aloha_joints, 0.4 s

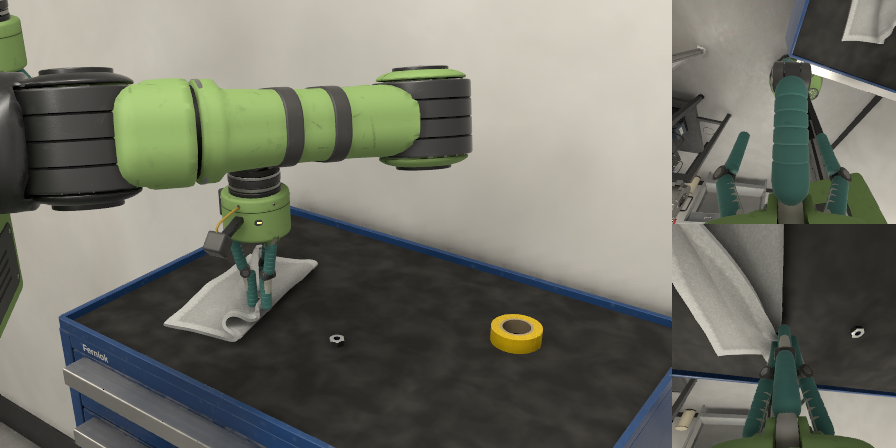R joints 74 77 -89 115 -99 79 -142, 384 -348 997, -3 0 -100, 3 -100 0, 8. L joints 103 5 -82 90 -77 99 -93, 409 -61 1207, 0 0 -100, 0 -100 0, 102. Torso joints 860. Camera -570 -331 1517, 91 -11 -41, -13 -99 -2
[1.793, 0.088, -1.436, 1.568, -1.348, 1.722, -1.630, 1.00, 1.283, 1.338, -1.560, 2.016, -1.730, 1.377, -2.477, 0.08, 0.860]

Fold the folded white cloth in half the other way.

[1.792, 0.088, -1.437, 1.569, -1.348, 1.722, -1.629, 1.00, 1.345, 1.178, -1.520, 2.038, -1.719, 1.578, -1.997, 0.08, 0.860]
